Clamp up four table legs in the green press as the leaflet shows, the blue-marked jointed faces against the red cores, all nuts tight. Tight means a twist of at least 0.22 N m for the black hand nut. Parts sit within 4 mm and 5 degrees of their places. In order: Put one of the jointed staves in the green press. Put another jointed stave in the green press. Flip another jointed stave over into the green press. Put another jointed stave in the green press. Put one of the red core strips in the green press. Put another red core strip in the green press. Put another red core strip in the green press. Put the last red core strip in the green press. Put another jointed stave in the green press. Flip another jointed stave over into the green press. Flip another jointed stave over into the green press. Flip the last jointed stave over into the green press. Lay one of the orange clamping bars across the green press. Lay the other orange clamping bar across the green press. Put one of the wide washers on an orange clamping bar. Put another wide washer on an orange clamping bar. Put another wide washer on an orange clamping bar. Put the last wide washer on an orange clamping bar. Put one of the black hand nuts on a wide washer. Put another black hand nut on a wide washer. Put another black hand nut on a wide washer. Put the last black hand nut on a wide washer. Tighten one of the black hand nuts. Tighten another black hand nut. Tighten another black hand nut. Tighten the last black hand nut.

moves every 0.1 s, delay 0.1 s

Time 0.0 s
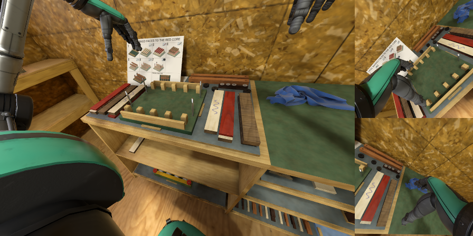C542 R562513327500600500557500582096t515488623i521606624m504606625r487607622l472604602e584508243 L453524359499600500443500418096t515512623i521394624m504394625r487393622l472396602e395534299 E535533

hold
B500501500
B499505501
B498509503
B496514504
B495519505
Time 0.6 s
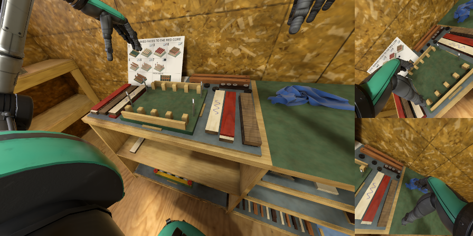C542 R562513327500600500558500582096t515488623i521606624m504606625r487607622l472604602e583508243 L453523359499600500443500418096t515512623i521394624m504394625r487393622l472396602e394534299 E535533

L498500500 B494524506
B494528508
B492532508
B491537509
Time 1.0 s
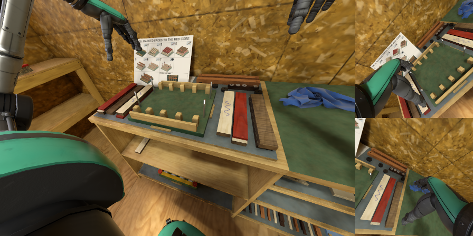C542 R562513328500600500557500582096t515488623i521606624m504606625r487607622l472604602e584508243 L453524359499600500443500418096t515512623i521394624m504394625r487393622l472396602e395534299 E535533

B490540510
B489543512
B488546513
B488550513
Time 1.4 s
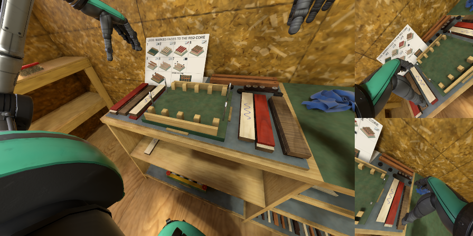C542 R562513328500600500557500582096t515488623i521606624m504606625r487607622l472604602e584508243 L453524359499600500443500418096t515512623i521394624m504394625r487393622l472396602e395534299 E535533

B488552513
B487553514
B486554515
B486556515
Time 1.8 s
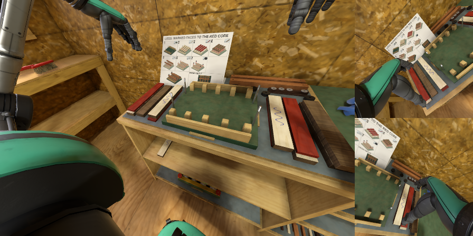C542 R562514328500600499557500582096t515488623i521606624m504606625r487607622l472604602e584508243 L453524359499600500443500418096t515512623i521394624m504394625r487393622l472396602e395534299 E535533

B486557515
B486557515
B486556515
R500499499 B486555515
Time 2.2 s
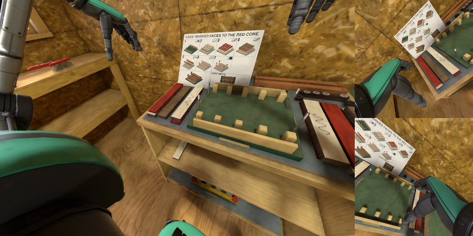C542 R562513328500600500557500582096t515488623i521606624m504606625r487607622l472604602e584508243 L453524359499600500443500418096t515512623i521394624m504394625r487393622l472396602e395534299 E535533

B486554514
B487553514
B488551513
B488549513
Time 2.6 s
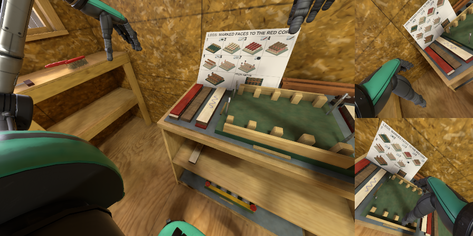C542 R562513327500600500557500582096t515488623i521606624m504606625r487607622l472604602e584508243 L453524359499600500443500418096t515512623i521394624m504394625r487393622l472396602e395534299 E535533

B488546512
B489543512
B491539510
B492535509
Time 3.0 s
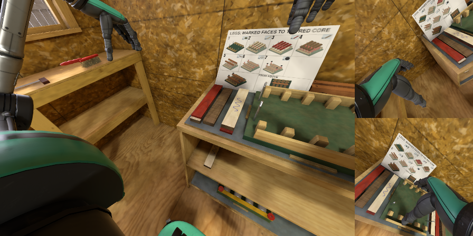C542 R562513327500600500557500582096t515488623i521606624m504606625r487607622l472604602e582508244 L453524359500600500443500418096t515512623i521394624m504394625r487393622l472396602e393534299 E535533

B492531508
B493527508
B494523506
B496518505
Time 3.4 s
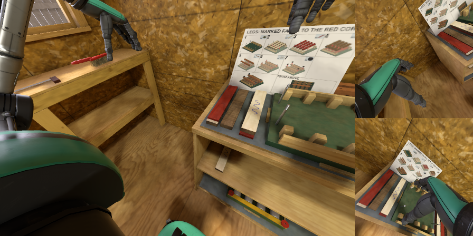C542 R562513327500600499557500582096t515488623i521606624m504606625r487607622l472604602e584508243 L453524359499600500443500418096t515512623i521394624m504394625r487393622l472396602e395534299 E535533

B497514503
B498509502
hold
hold
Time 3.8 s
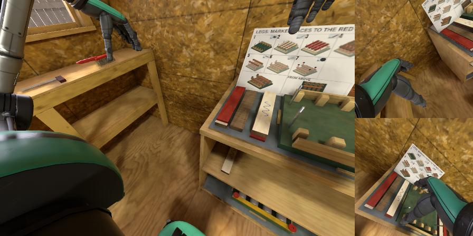C542 R562513327500600499557500582096t515488623i521606624m504606625r487607622l472604602e584508243 L453524359500600500443500418096t515512623i521394624m504394625r487393622l472396602e395534299 E535533

hold
hold
hold
hold
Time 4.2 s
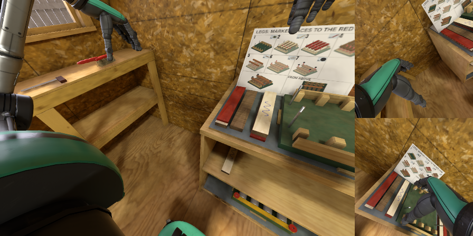C542 R562513327500600500557500582096t515488623i521606624m504606625r487607622l472604602e584508243 L453524359499600500443500418096t515512623i521394624m504394625r487393622l472396602e395534299 E535533

E492498
E468493
E434486
E404480
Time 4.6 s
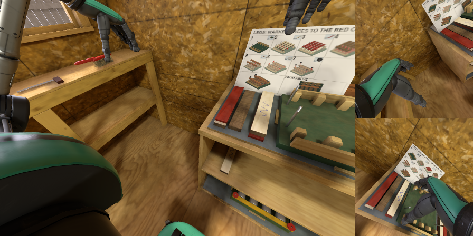C542 R559513329500600500555500584096t515488623i521606624m504606625r487607622l472604602e583508246 L449524357499600500445500416096t515512623i521394624m504394625r487393622l472396602e393534296 E533533

E388477
E392478
E417483
hold
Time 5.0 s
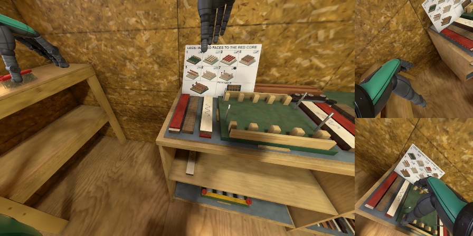C539 R507515344500600500512500599096t515488623i521606624m504606625r487607622l472604602e566510280 L396525320499600500488500401096t515512623i521394624m504394625r487393622l472396602e373536240 E507527

hold
hold
hold
hold
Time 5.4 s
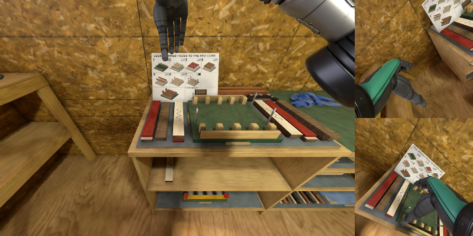C537 R493515344500600500501500600096t515488623i521606624m504606625r487607622l472604602e559510287 L386526308499600500500500400096t515512623i521394624m504394625r487393622l472396602e372536226 E500526

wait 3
L501500500500501500500
L502502500500502499500
L503504501499504499500
L504506501498507499500
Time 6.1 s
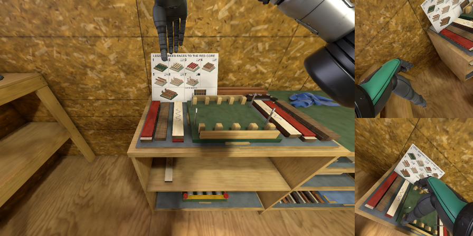C537 R493515344500600500501500600096t515488623i521606624m504606625r487607622l472604602e559510287 L386526308500600500498500400096t515512623i521394624m504394625r487393622l472396602e372536225 E500526

L506508502498509498500e500504504
L508509503499511498500e500508507
L511508504499513498500e500508508
L514511504498514498500e500506509
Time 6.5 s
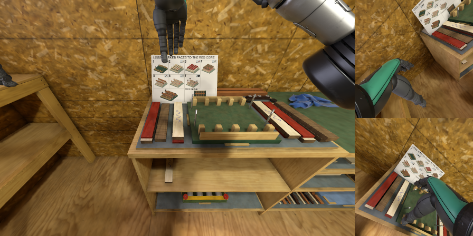C537 R493516344500600500501500600096t515488623i521606624m504606625r487607622l472604602e560511287 L390531309502600497482497402096t515512623i521394624m504394625r487393622l472396602e372540228 E500526

L516509505499516497500e501506509
L518509506499518497500
L520507507500519497500e501503510
L523506506501520498500e502502513
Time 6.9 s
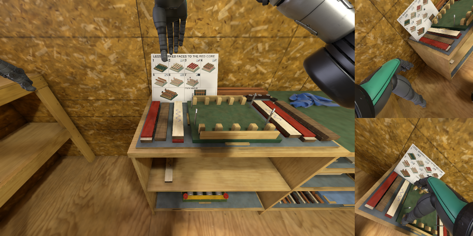C537 R493516344500600500501500600096t515488623i521606624m504606625r487607622l472604602e559510287 L396534311504600494461496408096t515512623i521394624m504394625r487393622l472396602e372541231 E500526

L524506507501520498500e502501513
L525504507501521499500e503498515
L526502506501521499500e503495515
L526500505502520499500e503493513
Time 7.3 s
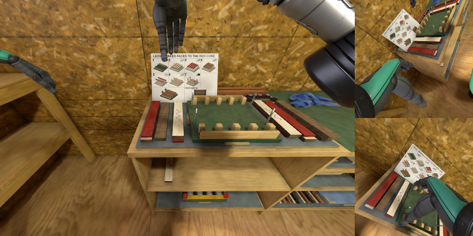C537 R493516344501600500501500600096t515488623i521606624m504606625r487607622l472604602e559510287 L408536314504600494433499426096t515512623i521394624m504394625r487393622l472396602e374540238 E500526

L524499504502519500500e503492512
L522498503503518500500e503490511
L521497503503516501500e503490510
L518497502502514501500e503490509
